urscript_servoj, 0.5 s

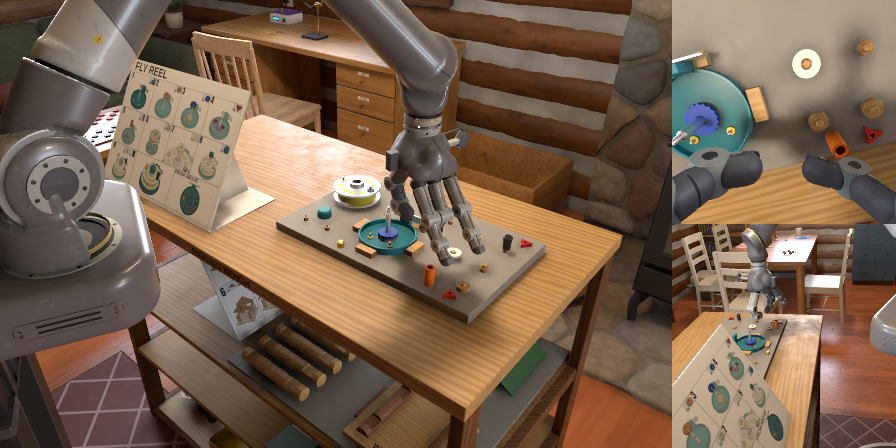R joints -23 36 -23 103 5 53 59, 605 51 105, 0 0 -100, 13 -99 0, 29, tips 0 -28 158, 30 123 159, 0 24 159, -30 119 162. Torso joints 812. Base. Camera 159 -704 629, 31 80 -51, 93 -38 -2
servoj([-0.4034, 0.6346, -0.3991, 1.7894, 0.0934, 0.9175, 1.0315])
rq_move(206)
set_thumb([0.000, -0.028, 0.158])
set_index([0.030, 0.123, 0.159])
set_middle([0.000, 0.024, 0.159])
set_ring([-0.030, 0.119, 0.162])
set_torso([0.812])
set_base([0.000, 0.000, 0.0000])

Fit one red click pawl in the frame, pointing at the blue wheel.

servoj([-0.3087, 0.7485, -0.5095, 1.7668, 0.2650, 0.8895, 1.3036])
rq_move(210)
set_thumb([0.000, -0.027, 0.158])
set_index([0.030, 0.125, 0.156])
set_middle([0.000, 0.024, 0.160])
set_ring([-0.030, 0.124, 0.157])
set_base([0.000, 0.000, 0.0006])
